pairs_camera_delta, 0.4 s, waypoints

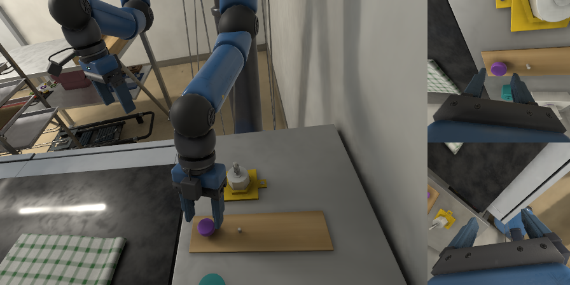R -250 -104 635, 20 76 62, -75 -29 60, 94. L -20 156 509, 8 90 42, 93 9 -36, 55. Base. Camera 510, -19 -71 -68

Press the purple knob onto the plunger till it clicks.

R: position x=+0 y=+0 z=+0 | L: position x=+4 y=+26 z=+18 grip=-26 | base forward=+0 left=+0 turn_left=+0.0
